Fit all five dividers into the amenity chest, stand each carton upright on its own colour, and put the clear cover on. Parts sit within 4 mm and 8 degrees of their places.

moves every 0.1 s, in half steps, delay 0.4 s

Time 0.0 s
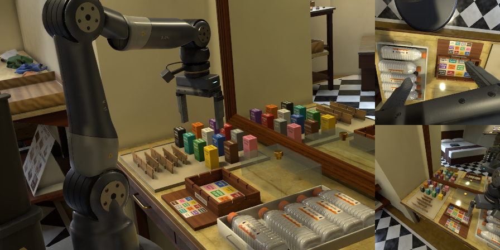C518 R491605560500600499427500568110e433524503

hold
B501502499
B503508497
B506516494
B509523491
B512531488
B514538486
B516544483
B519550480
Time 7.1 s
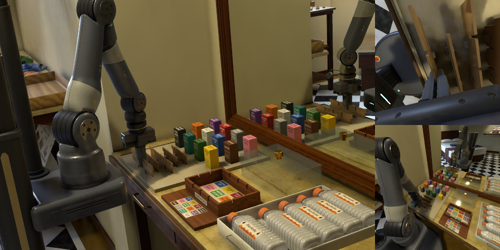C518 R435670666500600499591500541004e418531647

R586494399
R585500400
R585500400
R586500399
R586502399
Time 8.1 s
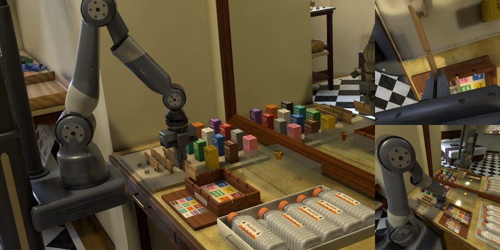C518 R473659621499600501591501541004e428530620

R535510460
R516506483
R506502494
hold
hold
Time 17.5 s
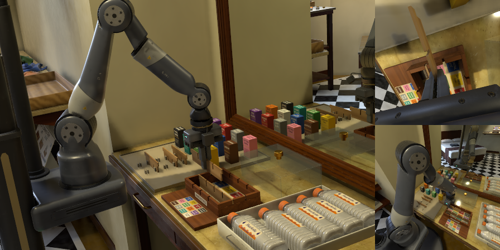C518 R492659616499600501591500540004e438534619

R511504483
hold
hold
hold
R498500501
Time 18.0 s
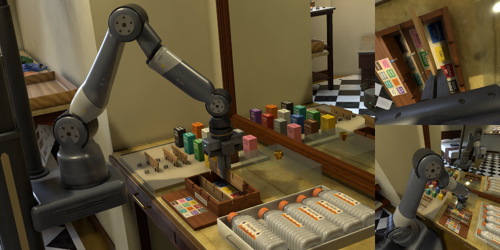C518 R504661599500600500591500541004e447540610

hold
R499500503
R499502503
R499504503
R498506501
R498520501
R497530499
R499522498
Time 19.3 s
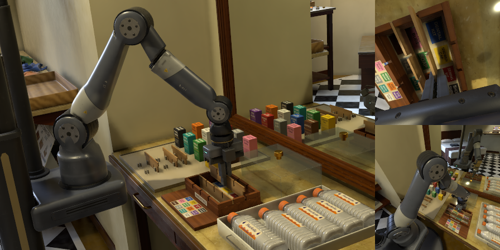C518 R504666600500600500591500541004e450543609

R496512500
R498508501
R501504502
hold
R501502502501498502500
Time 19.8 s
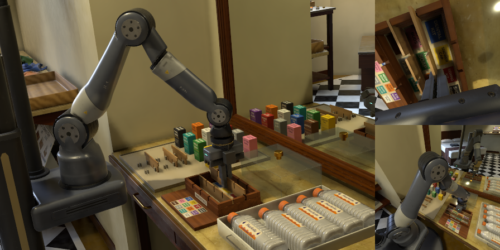C518 R504668599500600500591500541004e451544609

R503502501
R501506502
R500506500
R500504500
hold
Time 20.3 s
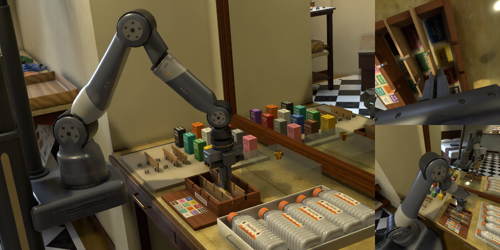C518 R504669599500600499591501541004e452544609

hold
hold
R500506500
R499512498
R499510498
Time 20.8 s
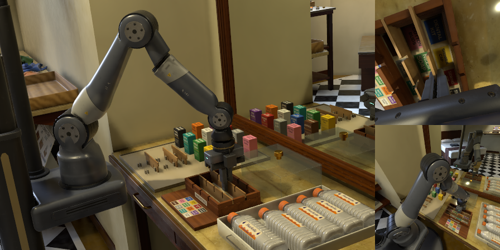C518 R504671600499600500591501541004e453545609

R498506501499500498511
R498502501
R498498501
hold
R499496498
R499482498
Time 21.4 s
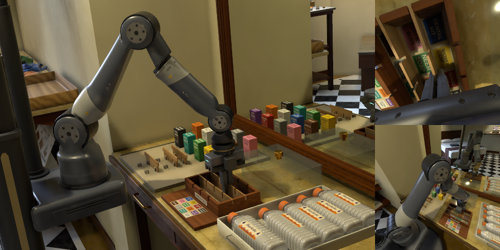C518 R504673599500600500591500541009e454546609

R498466501
R497450504
R490442510
R469454535
R446474561501500502506
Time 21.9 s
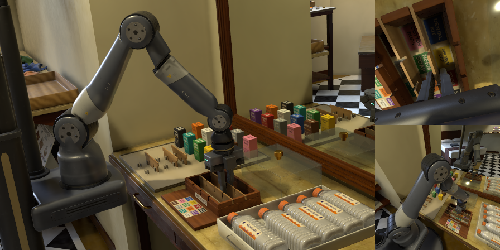C518 R504671599500600500591500541015e453545609

R429490579
R420496588
R418498592
R417498595
R418500592
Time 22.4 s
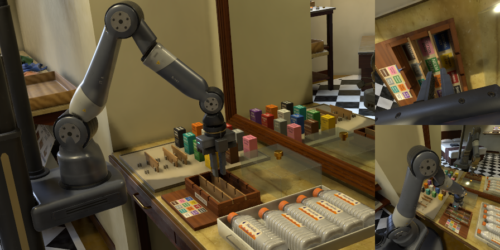C518 R497660607500600500591501541019e443537614

R418500592
R417500595
R417500595
R416500593
R416500593
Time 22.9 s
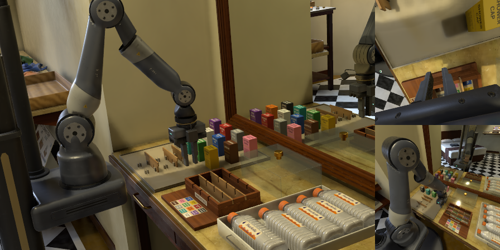C518 R476659632500600499591501541021e429531625

R425500588
R434500579
R454504554
R473510530
R491508512
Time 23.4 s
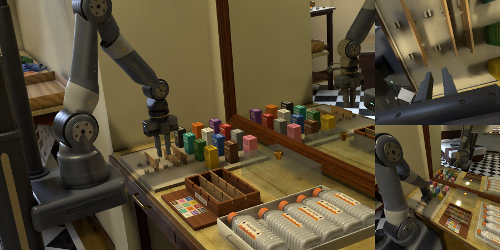C518 R454659657500600499591500541021e418528634

hold
hold
R500498500
hold
R500506500
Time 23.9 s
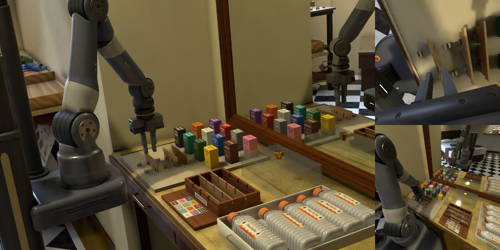C518 R443661670500600499591501541021e415529640

R500518500
R500534500
R502550499
R502550499
R500536500
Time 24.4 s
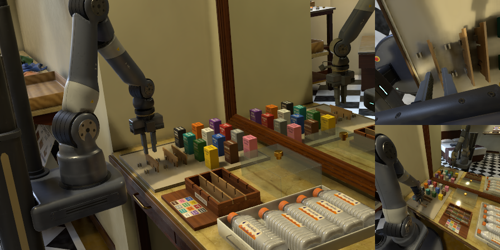C518 R443662670500600499591500541021e415529641

R499520498502500499479
R499510498
hold
hold
hold
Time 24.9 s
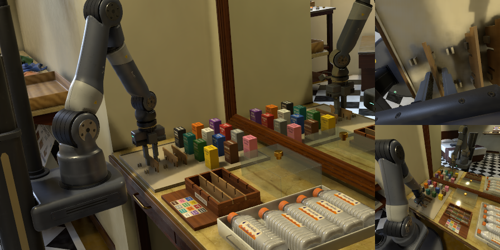C518 R443673671500600499591501541021e424534650

hold
R499492498
R499478498
R509460488500498500500
R524442469500492500500
R542442443500482500500
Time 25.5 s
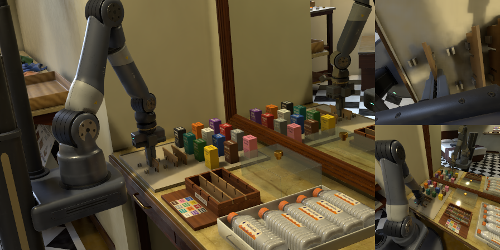C518 R443674670500600500591500541003e424535651

R560456418498468501500
R570478403498454501500
R576490396499446498500
R577498397499442498500
R577500397497436499500
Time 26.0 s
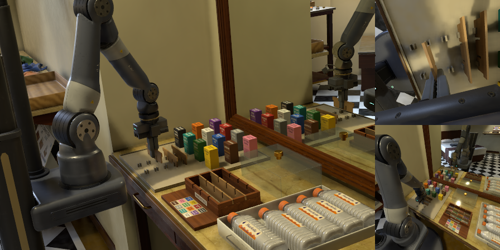C518 R448662664500600500588500548003e418529638

R576502396497432499500
R576502396497432499500
R577500395497432499500
R577500397497432499500
R577502395499436498500
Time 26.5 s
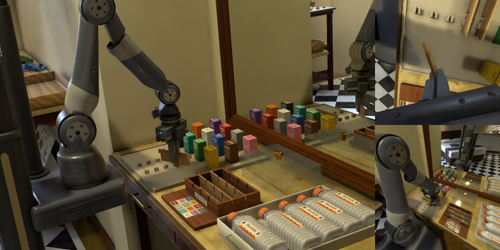C518 R467659637499600501554500584003e424529626

R577504397499442498500
R575504398499446498500
R570504406497456499500
R559506420497468499500
R540508447499480498500
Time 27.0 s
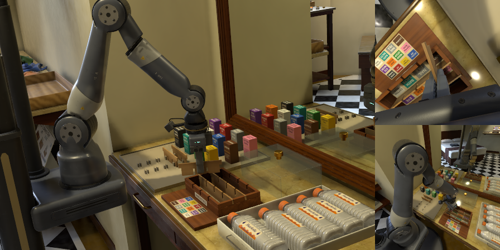C518 R487659609499600501495499600003e436534615

R521508471
R508504489
R502500499498500501500
hold
hold
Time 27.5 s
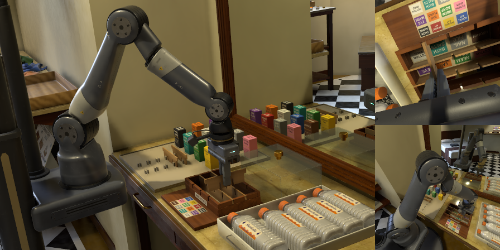C518 R504660587499600501460499592003e447542604

R496500500
hold
R496502500
R498506501
R498520501
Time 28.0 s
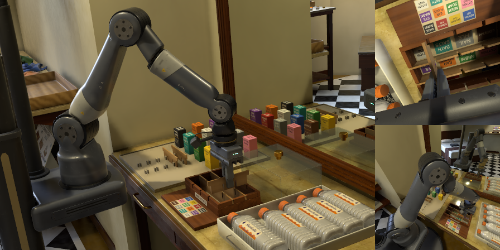C518 R505661585499600500459500591003e448542603

R500530500
R498524501
hold
R500500500
R503500501
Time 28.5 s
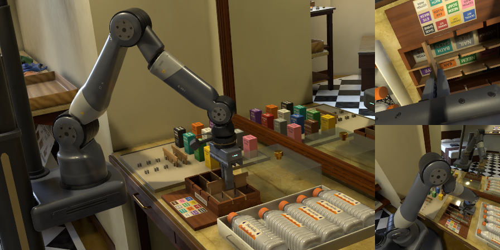C518 R504663585499600500459500591003e449543603

R503506501
R498508501
R498510501
hold
hold
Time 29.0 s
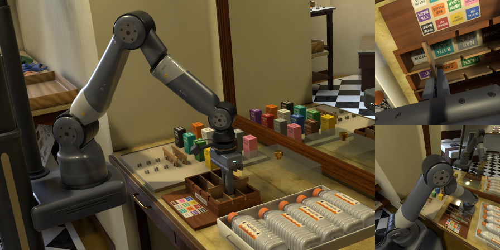C518 R504667586499600500459500591003e451545602

hold
R499502498
R500502496
R501506497
R500510500
hold
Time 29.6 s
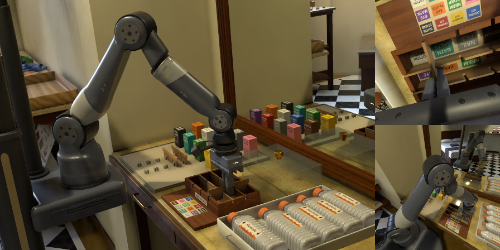C518 R504668586499600500459500591003e452545602

R497502504
hold
hold
R498504501
R498506501
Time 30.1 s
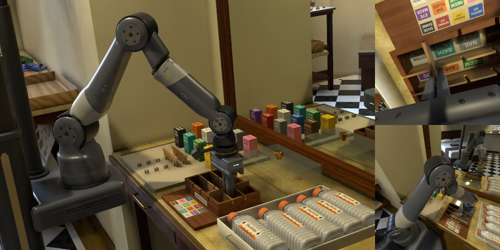C518 R504669585499600500459500591003e453546602

R498504501
hold
hold
R500508500502500499500
R500514500
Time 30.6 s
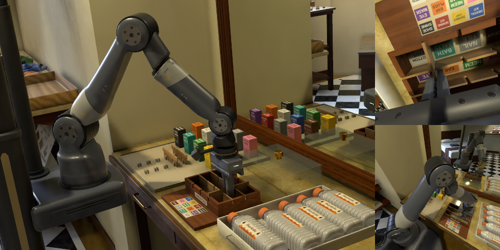C518 R504670586499600500459500591003e453547602

R500512500
R500504500499500498512
hold
hold
hold
R497494499
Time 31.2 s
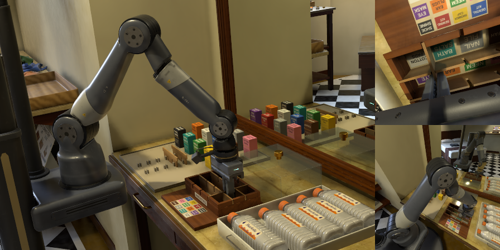C518 R504673586499600501459499591003e454548601

R497482499
R500468500
R499450503
R494442510500502500500
R481454537500510500500
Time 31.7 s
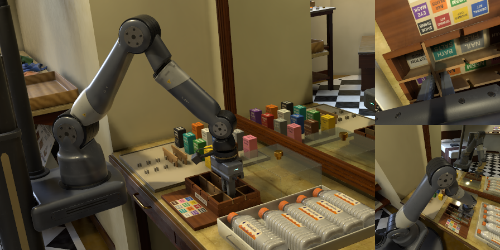C518 R504672586500600500459500591015e454548601

R467474565500522500505
R454488591501534502500
R447496604501544502500
R445498609500552500500
R445498609502558499500
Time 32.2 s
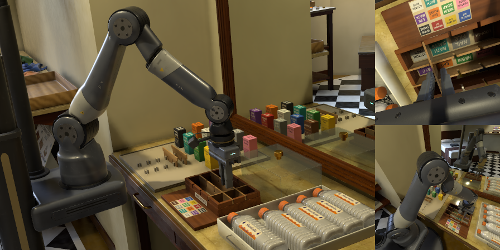C518 R503661589500600500462500593015e447541605

R444500607503562501500
R445500609503566501500
R445500609500566500500
R445498609500566500500
R446500606503564501500
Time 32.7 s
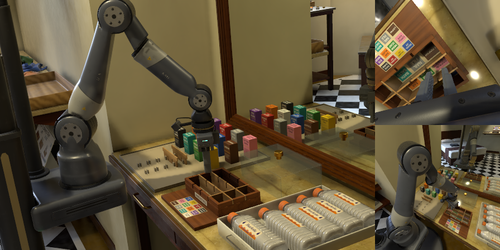C518 R490659616500600500503501600020e437534618

R445500609503564501500
R447500608503558501500
R445500609503552501500
R449500603503544501500
R456502587501534502500
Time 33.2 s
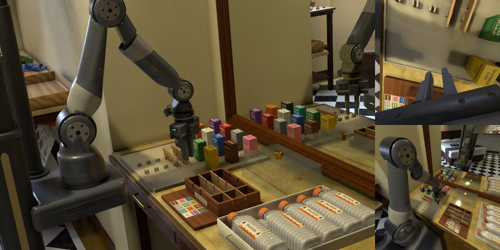C518 R475659646500600499561501580020e429531631

R471506561501522502500
R484508534502510499500
R494506514502504499500
hold
hold
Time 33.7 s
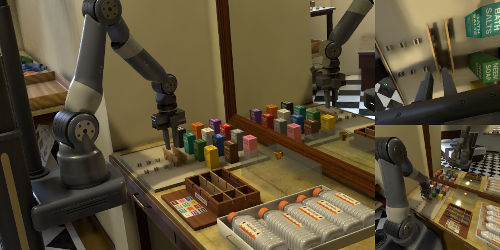C518 R462660673500600499589501546020e424532643

hold
hold
hold
R501498497
hold
hold
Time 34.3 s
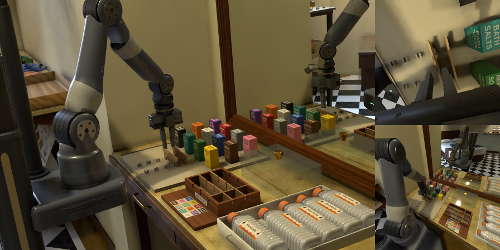C518 R460661678500600499591500541020e424533646

hold
R499510498
R499524498
R499544498
R499556498
R499546498
R499528498500500500480
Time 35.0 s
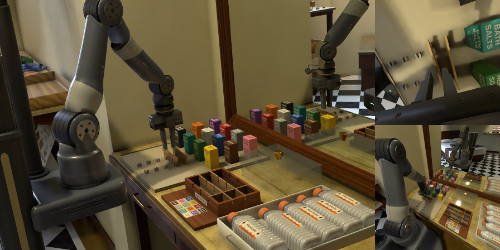C518 R460662678500600499591500541020e424533646

R499514498
R500506500
hold
hold
hold
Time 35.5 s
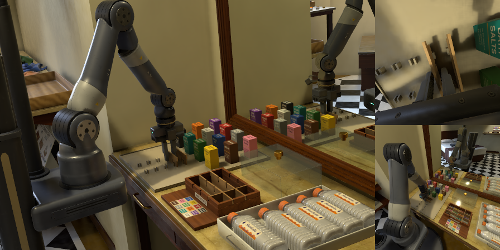C518 R460673677500600499591501541013e432539653

R502498499
R501486497
R501470497
R502452495
R506440486500498500500
R522446456500484500500
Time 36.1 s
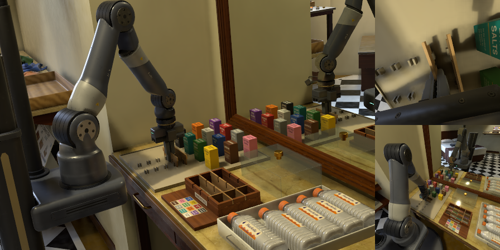C518 R460673678500600499591501541003e432539653

R537464425500468500500
R548482404500456500500
R553494396500446500500
R554498394498436501500
R553500392497430499500
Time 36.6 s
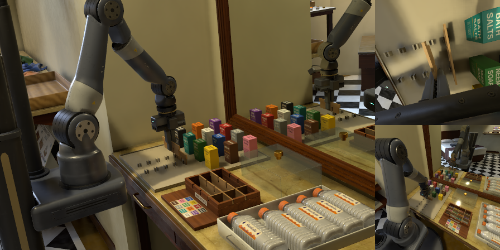C518 R463661671500600500587500549003e425533644

R555500391499426498500
R554500394499426498500
R556502393497426499500
R555502391497428499500
R555500391499434498500
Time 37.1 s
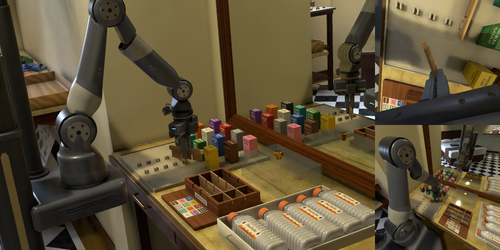C518 R477659643499600500548500588003e430531630

R554500394499438498500
R551502400497448499500
R545504410497460499500
R531506440497474499500
R517510468498488501500
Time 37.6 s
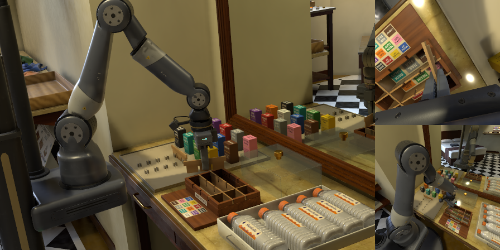C518 R491659614499600501485499599003e437534618

R507508487500496500500
hold
hold
hold
hold
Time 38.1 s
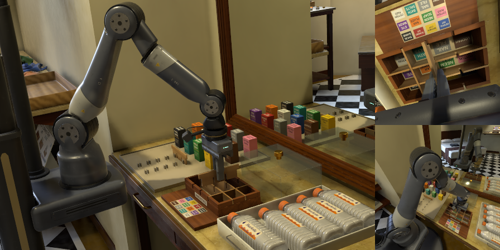C518 R499661597499600500459500591003e444539609

hold
hold
R498498501
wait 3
R498504501
R497510499
R499522498
R499530498
R498522501
